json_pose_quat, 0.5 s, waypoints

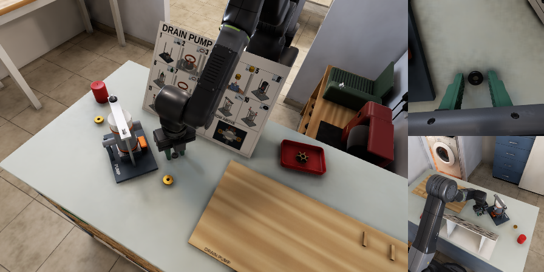R 633 -67 13, 0 0 -100, -81 59 0, 34. Base. Camera 962 153 646, -55 -22 -80, -48 88 9
{"arm": {"position": [0.633, -0.067, 0.013], "rotation": [0.000, 0.452, -0.892, 0.002], "gripper": 0.034}, "base": [0.000, 0.000, 0.000]}

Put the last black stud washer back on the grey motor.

{"arm": {"position": [0.634, -0.068, 0.013], "gripper": 0.015}}
